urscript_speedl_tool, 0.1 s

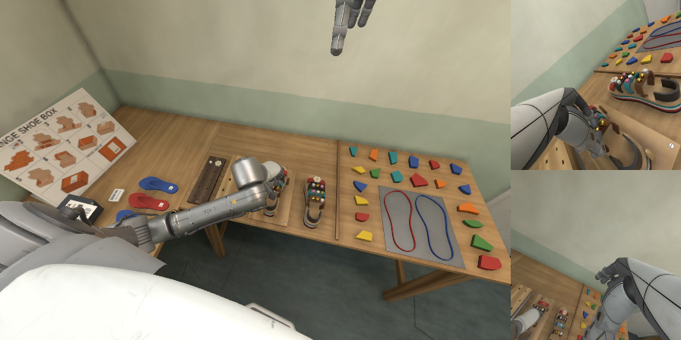R 138 140 399, 0 100 0, 41 0 91, 104, tips 9 -10 133, 25 112 135, 7 113 135, -11 113 131. L 63 666 445, 4 100 5, -62 7 -79, 1, tips 18 -38 122, 19 -61 123, 7 -48 68, -11 -47 60. Base. Head 24 52. Camera 762, 0 79 62, 100 0 0

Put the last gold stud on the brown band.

speedl(in_tool([0.000, 0.000, 0.000, 0.00, 0.00, 0.00]), a=5) # right
rq_move(0) # right
set_thumb([0.000, 0.000, 0.000]) # right
set_index([0.000, 0.000, 0.000]) # right
set_middle([0.000, 0.000, 0.000]) # right
set_ring([0.000, 0.000, 0.000]) # right
speedl(in_tool([0.000, 0.000, 0.000, 0.00, 0.00, 0.00]), a=5) # left
rq_move(255) # left
set_thumb([0.000, 0.025, 0.005]) # left
set_index([0.000, -0.021, 0.006]) # left
set_middle([0.000, 0.000, 0.000]) # left
set_ring([0.000, 0.000, 0.000]) # left
set_base([0.000, 0.000, 0.00])
set_head([0.00, 0.00])
